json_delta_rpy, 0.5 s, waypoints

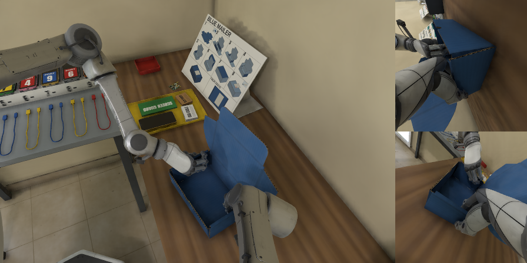R 641 -160 40, 6 0 -100, 3 100 0, 9, tips 17 38 133, 25 63 135, 7 64 135, -11 64 132. L 653 59 58, 85 16 -49, -12 99 10, 7, tips 16 -34 135, 22 -57 135, 6 -55 134, -11 -44 124. Base. Camera 372 -407 795, 34 59 -74, 86 -50 -1

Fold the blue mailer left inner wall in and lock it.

{"right": {"position": {"x": 0.4, "y": -0.4, "z": -4.0}, "rotation": {"roll": -0.1, "pitch": 3.4, "yaw": 0.0}, "grip": 0.13, "thumb": {"thumb_x": -0.9, "thumb_y": -2.6, "thumb_z": 0.9}, "index": {"index_x": 0.2, "index_y": 1.7, "index_z": 0.0}, "middle": {"middle_x": 0.0, "middle_y": 0.4, "middle_z": 0.4}, "ring": {"ring_x": 0.0, "ring_y": 1.5, "ring_z": -0.5}}, "left": {"position": {"x": 0.5, "y": 4.1, "z": -18.3}, "rotation": {"roll": -0.1, "pitch": 2.1, "yaw": 0.3}, "grip": 0.00, "thumb": {"thumb_x": 5.9, "thumb_y": -42.4, "thumb_z": -19.8}, "index": {"index_x": -1.2, "index_y": 18.9, "index_z": -9.7}, "middle": {"middle_x": -0.8, "middle_y": 7.8, "middle_z": -4.2}, "ring": {"ring_x": -0.1, "ring_y": -10.0, "ring_z": 7.2}}, "base": {"forward": 0.1, "left": -0.1, "turn_left": 0.0}}
